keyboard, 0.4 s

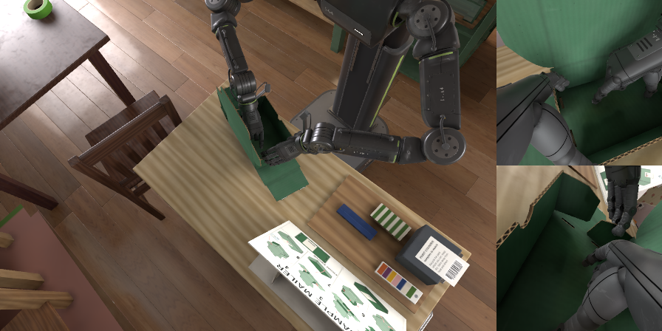R -83 1061 558, -5 100 -2, 26 0 -97, 62, tips 13 -12 102, 13 89 103, 6 37 62, -8 33 55, -18 33 50. L -2 1014 496, -16 81 56, 88 -13 46, 81, tips 13 31 89, 18 -110 90, 7 -110 90, -12 -112 87, -26 -105 71. Base. Camera 1071, -10 92 38, 99 11 0

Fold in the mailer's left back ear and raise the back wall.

R> x15 L> f10 k4 j7 middle -2 0 1 ring 0 1 0
